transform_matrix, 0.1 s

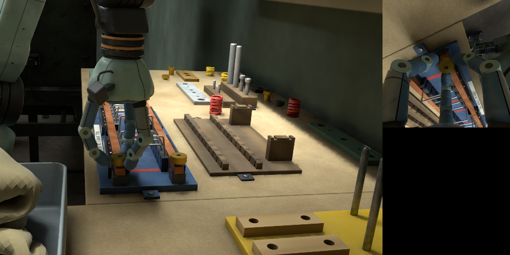R 234 -410 56, 0 0 -100, -58 81 0, 29, tips 0 -22 147, 19 11 146, -20 11 147. Base. Camera 171 -1050 304, 25 92 -30, 97 -24 7
matrix: -0.815 -0.580 -0.003 0.234 -0.580 0.815 0.003 -0.410 0.001 0.004 -1.000 0.056; gripper: 0.029; thumb: 0.000 -0.022 0.147; index: 0.019 0.011 0.146; middle: -0.020 0.011 0.147
base: 0.000 0.000 0.000

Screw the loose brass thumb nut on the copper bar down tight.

matrix: -0.683 -0.731 -0.003 0.234 -0.731 0.683 0.002 -0.410 0.001 0.004 -1.000 0.060
